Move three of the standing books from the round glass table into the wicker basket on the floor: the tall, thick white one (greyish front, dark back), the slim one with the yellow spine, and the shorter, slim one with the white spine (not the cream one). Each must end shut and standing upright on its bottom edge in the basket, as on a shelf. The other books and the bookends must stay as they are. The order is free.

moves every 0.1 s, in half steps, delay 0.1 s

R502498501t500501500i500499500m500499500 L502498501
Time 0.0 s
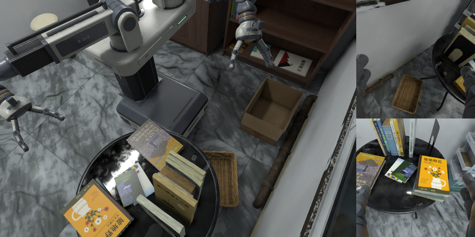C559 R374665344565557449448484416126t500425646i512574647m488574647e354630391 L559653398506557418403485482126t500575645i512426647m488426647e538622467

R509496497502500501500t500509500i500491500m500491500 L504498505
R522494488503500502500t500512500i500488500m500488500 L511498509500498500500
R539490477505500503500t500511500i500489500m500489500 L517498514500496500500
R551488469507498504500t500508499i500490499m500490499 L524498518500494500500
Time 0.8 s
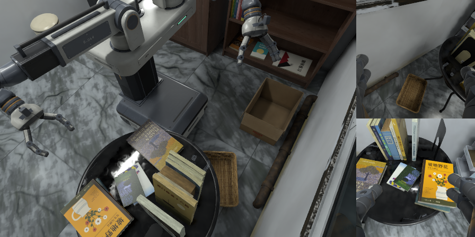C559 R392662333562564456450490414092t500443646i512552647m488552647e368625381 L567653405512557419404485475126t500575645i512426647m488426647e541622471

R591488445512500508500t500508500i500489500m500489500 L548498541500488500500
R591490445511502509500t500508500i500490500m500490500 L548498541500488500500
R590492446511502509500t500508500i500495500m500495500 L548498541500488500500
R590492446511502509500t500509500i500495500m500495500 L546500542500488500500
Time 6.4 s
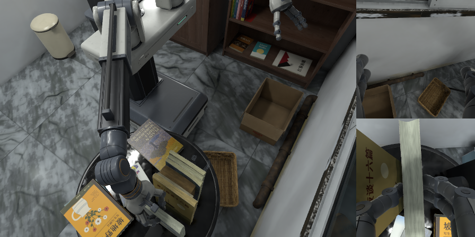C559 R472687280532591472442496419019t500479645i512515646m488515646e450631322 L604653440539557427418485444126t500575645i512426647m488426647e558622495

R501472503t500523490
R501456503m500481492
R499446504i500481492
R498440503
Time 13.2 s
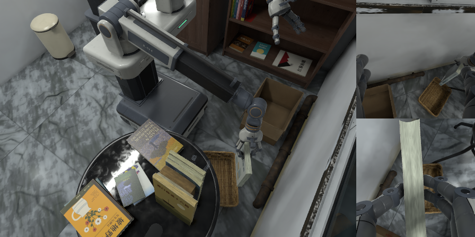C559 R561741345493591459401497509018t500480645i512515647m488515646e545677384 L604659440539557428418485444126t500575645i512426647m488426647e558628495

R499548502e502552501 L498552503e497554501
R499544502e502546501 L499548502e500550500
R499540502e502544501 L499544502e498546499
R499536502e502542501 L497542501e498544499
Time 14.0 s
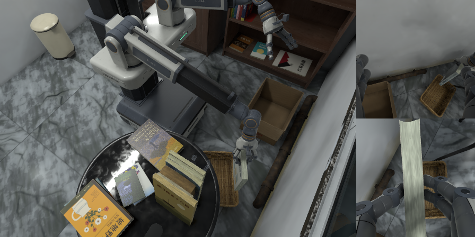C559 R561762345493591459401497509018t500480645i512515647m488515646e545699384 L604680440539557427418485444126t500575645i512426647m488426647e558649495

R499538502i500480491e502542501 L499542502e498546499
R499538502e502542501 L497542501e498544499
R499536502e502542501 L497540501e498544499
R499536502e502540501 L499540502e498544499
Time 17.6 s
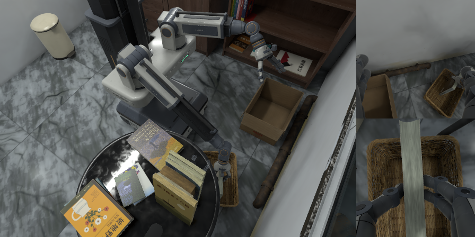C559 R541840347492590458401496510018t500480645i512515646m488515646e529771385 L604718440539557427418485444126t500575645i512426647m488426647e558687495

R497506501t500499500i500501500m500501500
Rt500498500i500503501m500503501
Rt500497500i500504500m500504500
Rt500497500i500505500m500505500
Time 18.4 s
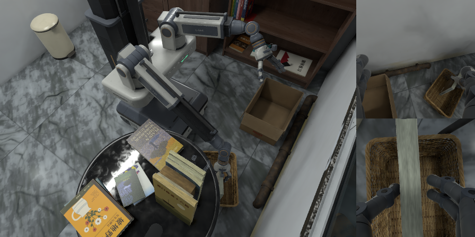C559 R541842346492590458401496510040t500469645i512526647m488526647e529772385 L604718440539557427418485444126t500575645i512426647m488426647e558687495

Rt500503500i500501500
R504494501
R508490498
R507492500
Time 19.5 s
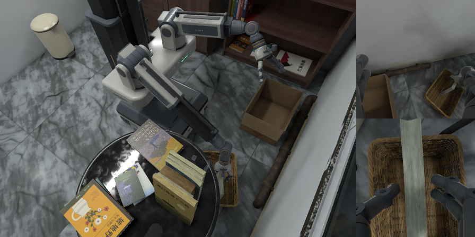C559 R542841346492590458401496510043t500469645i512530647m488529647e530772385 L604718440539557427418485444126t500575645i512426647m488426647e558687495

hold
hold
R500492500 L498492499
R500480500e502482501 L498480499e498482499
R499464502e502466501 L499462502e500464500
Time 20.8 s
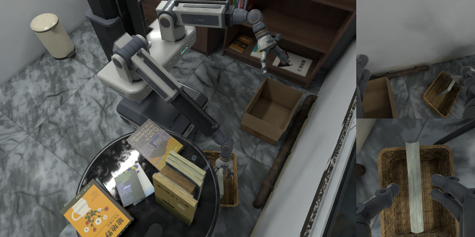C559 R542826346492590458401496510043t500469645i512530647m488529647e530757385 L604703440539557428418485444126t500575645i512426647m488426647e558672495

hold
hold
R502480501t500497500i500504500m500504500
R505462503500498500500
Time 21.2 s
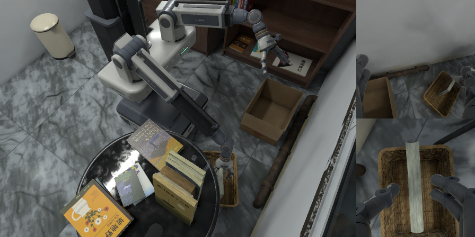C559 R542826346492590458401496510043t500469645i512530647m488529647e530757385 L604703440539557428418485444126t500575645i512426647m488426647e558672495

R518446509499490502500i500503500
R531434515499484502500
R533416515499480502500
R527400513501478503500
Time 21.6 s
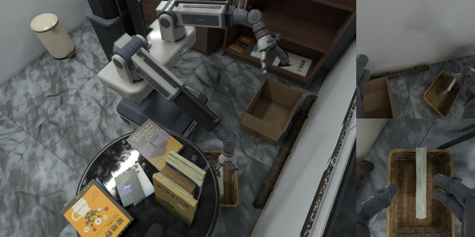C559 R547813348495590457400495502049t500466645i512533647m488533647e532748387 L604703440539557427418485444126t500575645i512426647m488426647e558672495

R513392509501480503500
R501388503499484502500
R489386498499486502500
R487386498499488502500
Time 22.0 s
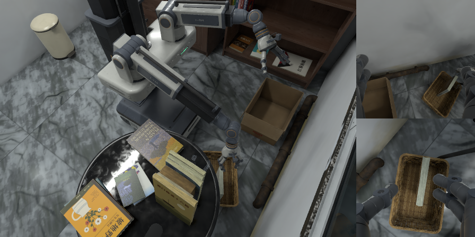C559 R550790350500590456401494488050t500466645i512533647m488533647e531728390 L604703440539557427418485444126t500575645i512426647m488426647e558672495

R487388498499488502500
R488388497499488502500
R488388497499488502500
R488388497499488502500
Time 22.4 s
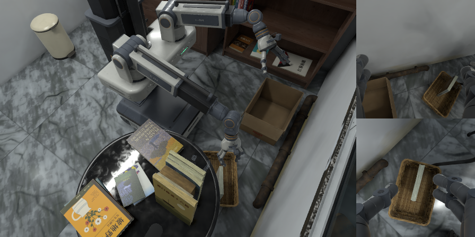C559 R547766349503590456403492479050t500466645i512533647m488533647e526708391 L604703440539557427418485444126t500575645i512426647m488426647e558672495

R488388497499488502500
R487386498499488502500
R487386498499488502500
R488388497500488500500
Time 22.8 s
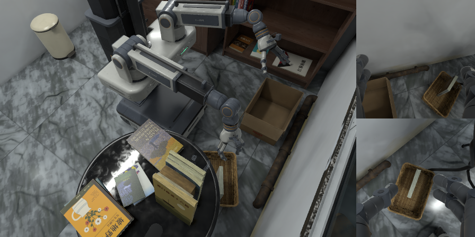C559 R544741348506589456405491470050t500466645i512533647m488533647e522688391 L604703440539557427418485444126t500575645i512426647m488426647e558672495

R486388496499488502500
R485388497499488502500
R482388498499486502500
R477388495499486502500
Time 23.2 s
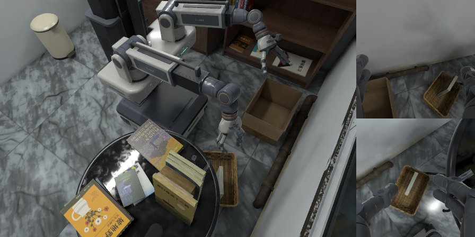C559 R542717348509589456408490461050t500466645i512533647m488533647e517668390 L604703440539557427418485444126t500575645i512426647m488426647e558672495

R472390491499486502500
R466394490499484502500
R457398489499482502500
R447402487498480503500
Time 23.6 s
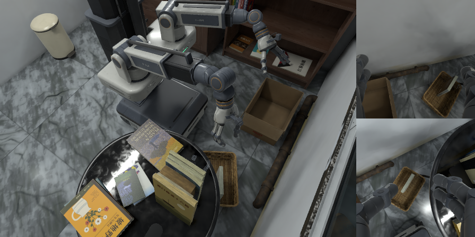C559 R535694346514589457414489450050t500466645i512533647m488533647e511649389 L604703440539557427418485444126t500575645i512426647m488426647e558672495

R434410483499478504500
R423422479499476504500
R412436474499474502500
R404448468499474502500
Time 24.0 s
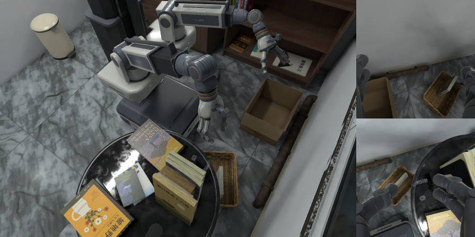C559 R521676342519589459424487436050t500466645i512533647m488533647e497634385 L604703440539557427418485444126t500575645i512426647m488426647e558672495

R404458457498478503500
R409464445498480503500
R418472432498482503500
R425480420499486502500
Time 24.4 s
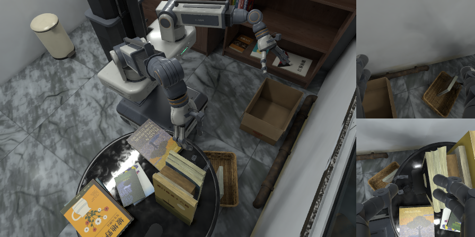C559 R501667331524589462436485424050t500466645i512533647m488533647e478626376 L604702440539557427418485444126t500575645i512426647m488426647e558672495

R438490412499490502500
R449496410499494502500
R460500419499496502500
R467500433
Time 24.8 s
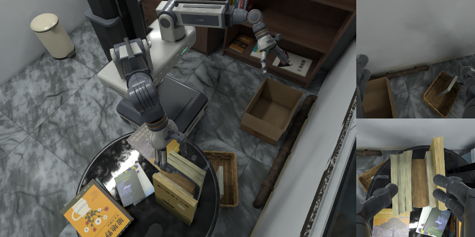C559 R488666312526590464442484420050t500466645i512533647m488533647e467623358 L604702440539557427418485444126t500575645i512426647m488426647e558672495

R476498453
R484498470498500499500
R492498487
R497498498
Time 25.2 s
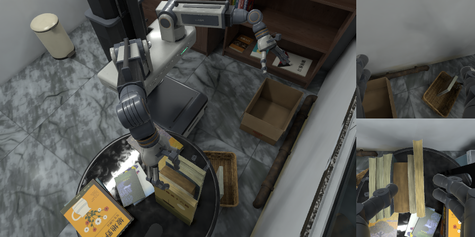C559 R483666303526589464443484419050t500466645i512533647m488533647e462623347 L604702440539557427418485444126t500575645i512426647m488426647e558672495

hold
hold
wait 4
R504512498
R507528493
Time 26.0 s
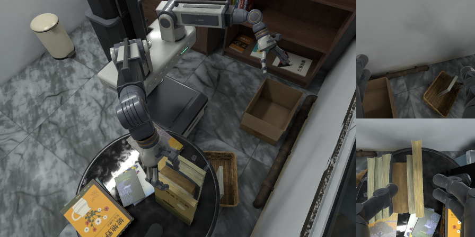C559 R483667302526589464443484420050t500466645i512533647m488533647e462623347 L604702440539557427418485444126t500575645i512426647m488426647e558672495

R506546487
R505556484
R500558488500502500500
R497552493
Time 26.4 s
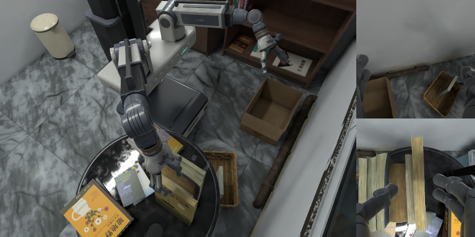C559 R485676300526589464443484420050t500466645i512533647m488533647e463631345 L604702440539557427418485444126t500575645i512426647m488426647e558672495

R496540495
R495528497t500502500i500498500m500498500
R492520495503500499500t500503500i500497500m500497500
R489514491505500496500t500502500i500498500m500498500
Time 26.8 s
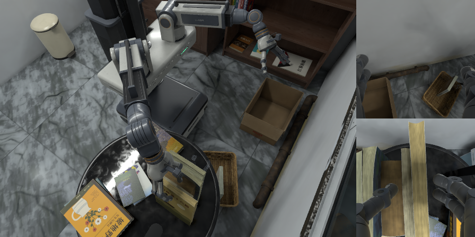C559 R484686298526589463442484420049t500466645i512532647m488533647e463639344 L604702440539557427418485444126t500575645i512426647m488426647e558672495

R487508487507500493500t500504499i500496499m500496499
R485506486510500492500t500501500i500499500m500499500
R485504483512500493500i500501500
R485502483509500494500i500501500m500501500
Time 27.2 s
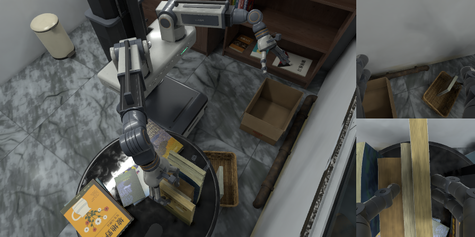C559 R482689296530590469442491419043t500470645i512529646m488529646e459641338 L604702440539557427418485444126t500575645i512426647m488426647e558672495

R487502487509500494500
R488502490508500495500
R493500493505500496500
hold
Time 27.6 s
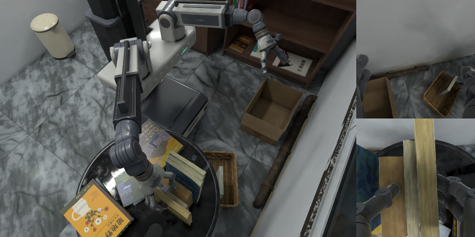C559 R479690292533591475441499419045t500469645i512531646m488530646e455641332 L604702440539557427418485444126t500575645i512426647m488426647e558672495

hold
hold
R502498501t500504500i500496500m500496500
R504498498
Rt500504500i500496500m500496500
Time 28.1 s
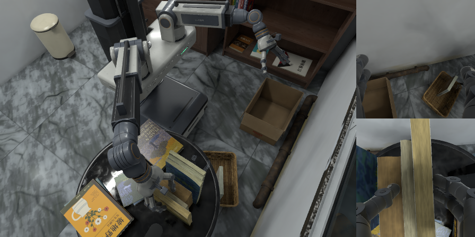C559 R479690292534591476441500419044t500469645i512530646m488530646e454641331 L604702440539557427418485444126t500575645i512426647m488426647e558672495

Rt500504500i500496500m500496500
Rt500504500i500496500m500496500
Rt500504500i500496500m500496500
Rt500499500i500499500m500501500
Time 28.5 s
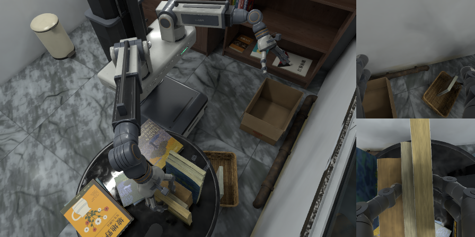C559 R479690291534591475441500419034t500474645i512525646m488525646e455642330 L604702440539557427418485444126t500575645i512426647m488426647e558672495

Rt500506498i500496499m500496499
Rt500514495i500490497m500490497
R501496503t500523492i500484495m500483495
R499484502t500524491i500482494m500481494
R496468502t500523491i500481494m500481494
R490450505m500480494
R481438511
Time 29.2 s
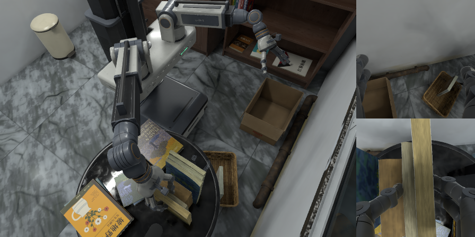C559 R479687291534591476441500419030t500477645i512524646m488524646e455640330 L604703440539557428418485444126t500575645i512426647m488426647e558672495

R472442517
R468450520 L499498502
R474464519
R481472514
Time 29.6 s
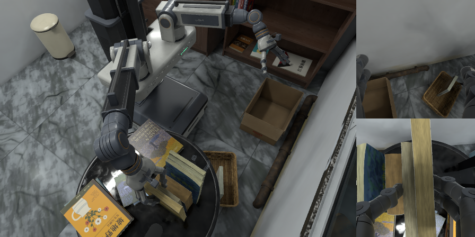C559 R473678294534591475441500419030t500477645i512524646m488524647e450631333 L604703440539557428418485444126t500575645i512426647m488426647e558672495

R489482510i500481493
R495488504
Rm500480493
hold
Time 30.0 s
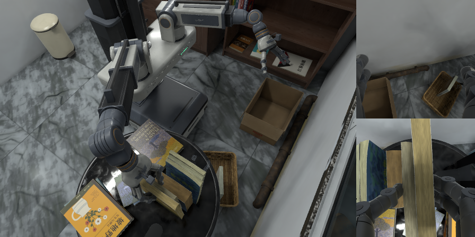C559 R472676295534591476441500419030t500477645i512524646m488524647e448629334 L604703440539557428418485444126t500575645i512426647m488426647e558672495

hold
R487490513
R470488524
R454488534
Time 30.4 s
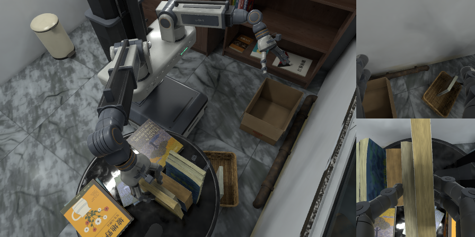C559 R470676297534591476441500419030t500477645i512524646m488524647e448629335 L604703440539557428418485444126t500575645i512426647m488426647e558672495

R440488544
R425486553
R415484561499498502500
R413484567
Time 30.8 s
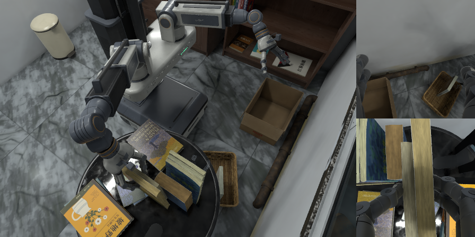C559 R456675306534591475441500419030t500477645i512524646m488524647e437629343 L604703440539557428418485444126t500575645i512426647m488426647e558672495

R421484573
R449486586500500500500
R484486597
R523488601
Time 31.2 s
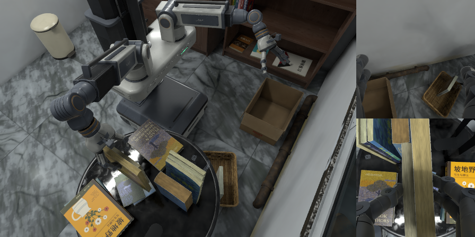C559 R442673323534591475442499419030t500477645i512524646m488524647e424629358 L604703440539557428418485444126t500575645i512426647m488426647e558672495

R550488595
R564490589
R567488587
R572488583500502500500
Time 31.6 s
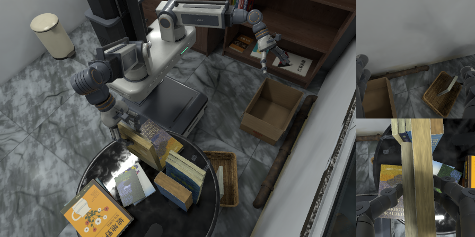C559 R453672343533591475442499419030t500477645i512524646m488524647e431630377 L604703440539557428418485444126t500575645i512426647m488426647e558672495

R577488576500506500500
R587488561501512498500
R596488546501518498500
R605490530501526498500
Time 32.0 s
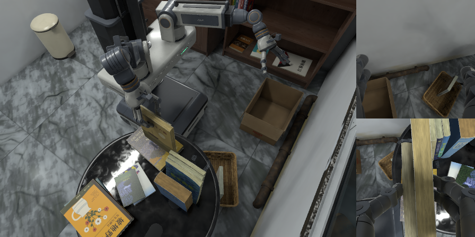C559 R471671358531591472436499423030t500477645i512524646m488524647e445631393 L604703440539557428418485444126t500575645i512426647m488426647e558672495

R607492515501532498500
R607496508499534497500
R605500507499536497500
R603504507501538498500
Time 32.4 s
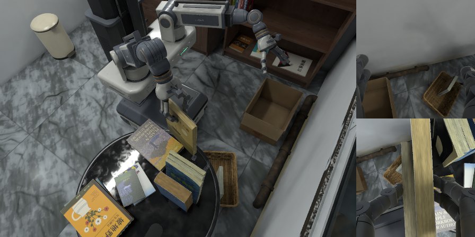C559 R494672360524591466419499441030t500477645i512524646m488524647e466631398 L604703440539557428418485444126t500575645i512426647m488426647e558672495

R602506509500538500500
R600506508498538499500
R598506507499536497500
R597510506501536498500
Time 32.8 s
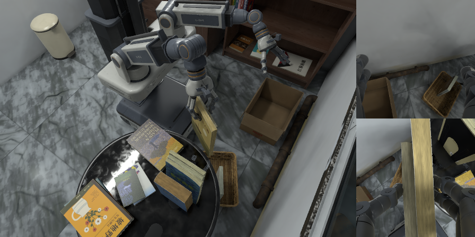C559 R517675361513591460406499466030t500477645i512524646m488524647e490632401 L604703440539557428418485444126t500575645i512426647m488426647e558672495

R597518506500536500500
R595534505498536499500
R589548503499532497500
R578562501501526498500
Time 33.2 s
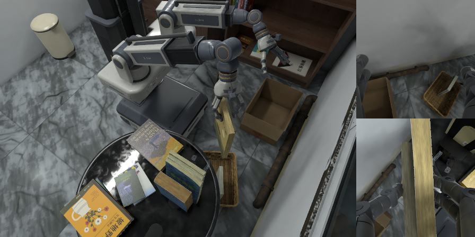C559 R538683362502591458400499492030t500477645i512524646m488524647e515635401 L604703440539557428418485444126t500575645i512426647m488426647e558672495

R565574499500522500500
R550584497498518499500
R540590497499512497500
R529594495501508498500
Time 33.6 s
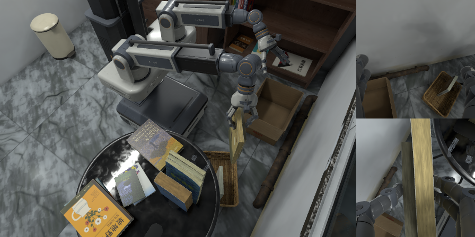C559 R551701361496591458400499508030t500477645i512524646m488524647e532649400 L604703440539557428418485444126t500575645i512426647m488426647e558672495

R520596494500504500500
R513598494
R510598495
R509594494
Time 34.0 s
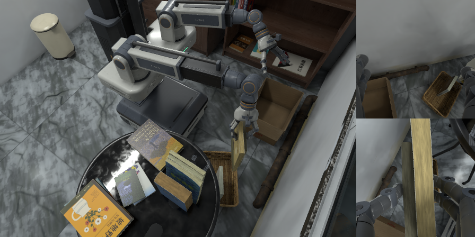C559 R556725359494591458401499511030t500477645i512524646m488524647e537668398 L604703440539557428418485444126t500575645i512426647m488426647e558672495

R509590494
R507576497i500481493
R506560499
R504540498t500522491
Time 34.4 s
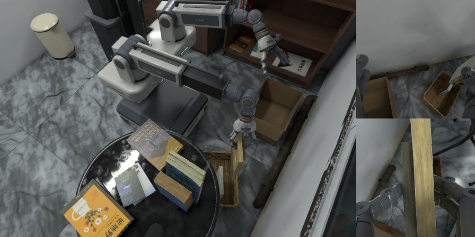C559 R558745358494591458401499511030t500477645i512524646m488524647e539686396 L604703440539557428418485444126t500575645i512426647m488426647e558672495

R503524499
R500508500
hold
hold
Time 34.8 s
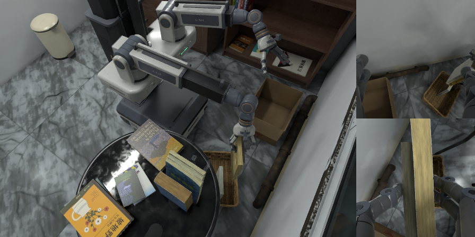C559 R558751357495591458401499511030t500477645i512524646m488524647e540693396 L604703440539557427418485444126t500575645i512426647m488426647e558672495

hold
hold
R499498502e502504501 L499504502e500508500
R499510502 L499516502
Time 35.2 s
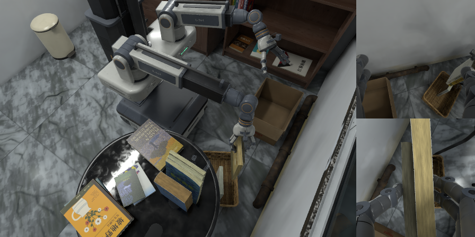C559 R558751357495591458401499511030t500477645i512524646m488524647e540693396 L604703440539557427418485444126t500575645i512426647m488426647e558672495

R499520504m500480492e502524501 L499526502e498528499
R499528502e501534503 L497534501e498538499
R499540502e502544501 L497544501e498548499
R499544502e502548501 L499550502e498552499
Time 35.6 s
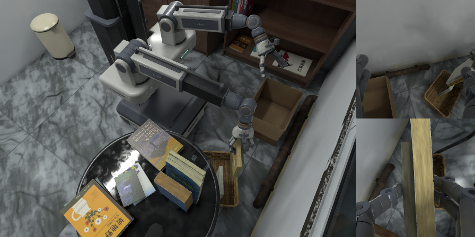C559 R558759357495591458401499511030t500477645i512524646m488524646e540699396 L604710440539557428418485444126t500575645i512426647m488426647e558678495

R499544502e502546501 L499548502e500552500
R499540502e502544501 L499544502e498548499
R499534502e502540501 L499542502e498546499
R501536503e502540501 L499544502e498548499
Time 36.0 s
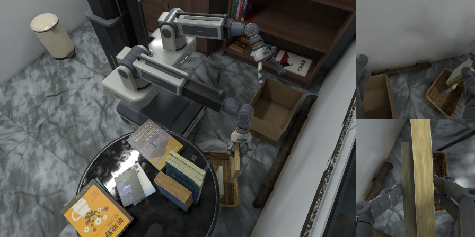C559 R558770357495591458401499511030t500477645i512524646m488524646e540710396 L604721440539557427418485444126t500575645i512426647m488426647e558689495

R501536503e502542501 L497542501e498546499
R499536502e502540501 L497540501e498544499
R499534502e500540500 L499540502e498544499
R499538502e500542500 L500544500e500546500
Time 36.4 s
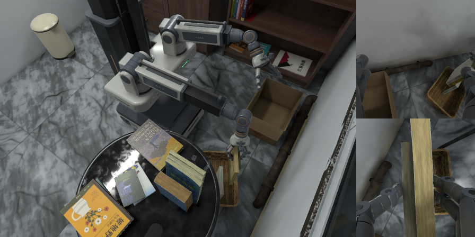C559 R558780357495591458401499511030t500477645i512524646m488524646e540720396 L604731440539557427418485444126t500575645i512426647m488426647e558699495

R499538502e502542501 L500542500e500546500
R499536502e500542500 L499542502e498546499
R499534502e502540501 L499542502e497546501
R499536502e502542501 L499542502e498546499
